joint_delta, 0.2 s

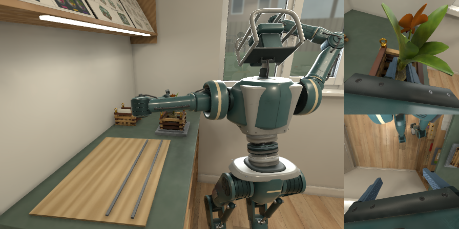R joints 160 39 -112 97 -34 109 -123, 302 -183 457, 0 0 -100, 0 100 0, 110. L joints 89 100 -102 128 -122 25 29, 452 357 148, 81 -26 -53, -30 -95 0, 24. Torso joints 381. Base. Camera -764 485 550, 94 -9 -34, -10 -99 -2

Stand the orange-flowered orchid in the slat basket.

L497500492499484492511498 B500500500
